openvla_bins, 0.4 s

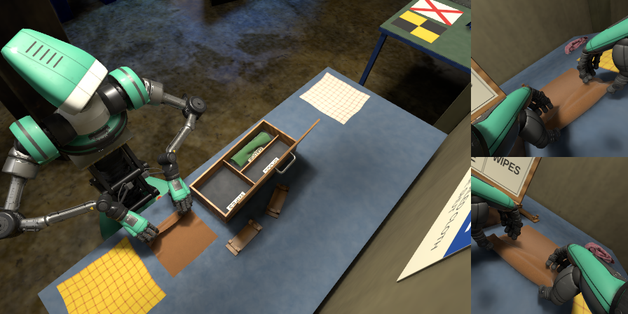R -347 296 1242, 25 51 82, 80 36 -47, 40, tips 15 19 124, 21 74 125, 4 75 125, -12 75 122, -27 77 109. L -248 220 1297, -6 77 64, -56 -56 62, 40, tips 15 -19 124, 21 -74 125, 4 -74 125, -12 -75 122, -27 -77 109. Base. Camera 2069, 2 -57 -82

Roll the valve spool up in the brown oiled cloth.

127 128 131 122 134 125 108 128 128 128 128 128 128 128 128 128 128 128 128 128 128 128 126 128 131 123 133 125 106 128 128 128 128 128 128 128 128 128 128 128 128 128 128 128 128 128 128
